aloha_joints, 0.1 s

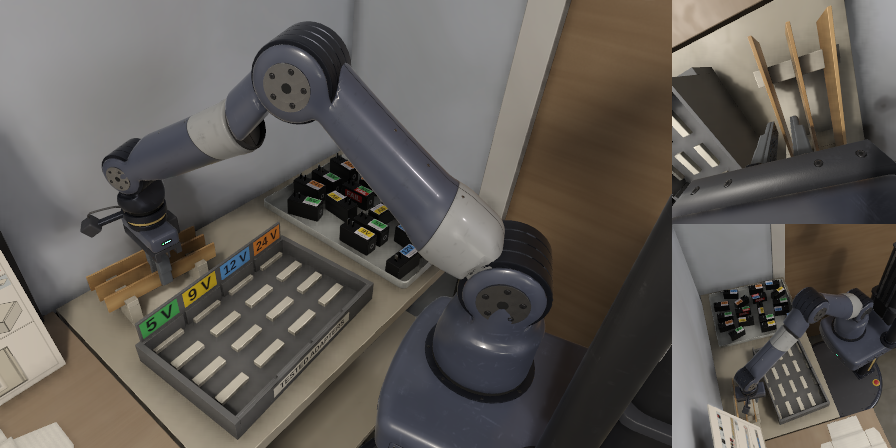R joints -9 56 63 0 61 -63, 615 88 70, -1 0 -100, 95 -31 -1, 20. Torso joints 499. Base. Camera 53 535 705, 35 -71 -62, -89 -46 3
[-0.157, 0.974, 1.105, -0.001, 1.071, -1.101, 0.19, 0.499, 0.000, 0.000, 0.000]

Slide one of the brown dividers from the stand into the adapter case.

[-0.157, 0.975, 1.101, -0.002, 1.075, -1.102, 0.00, 0.499, 0.000, 0.000, 0.000]
